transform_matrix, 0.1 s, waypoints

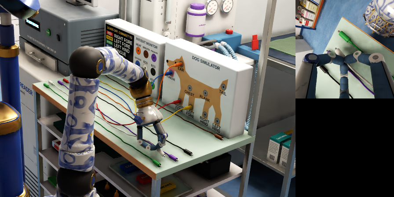R 387 29 30, 2 -50 -86, -4 86 -50, 4, tips 0 -10 129, 9 3 131, -9 3 131. Base. Camera -536 -1068 842, 57 72 -40, 80 -60 5
matrix: -0.999 -0.045 0.017 0.387 -0.047 0.862 -0.504 0.029 0.008 -0.505 -0.863 0.030; gripper: 0.004; thumb: 0.000 -0.010 0.129; index: 0.009 0.003 0.131; middle: -0.009 0.003 0.131
base: 0.000 0.000 0.000

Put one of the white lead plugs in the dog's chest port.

matrix: -0.999 -0.032 0.023 0.386 -0.039 0.860 -0.508 0.030 -0.004 -0.509 -0.861 0.032; gripper: 0.000; thumb: 0.000 -0.006 0.128; index: -0.002 -0.001 0.124; middle: 0.002 -0.001 0.124
base: 0.000 0.000 -0.001
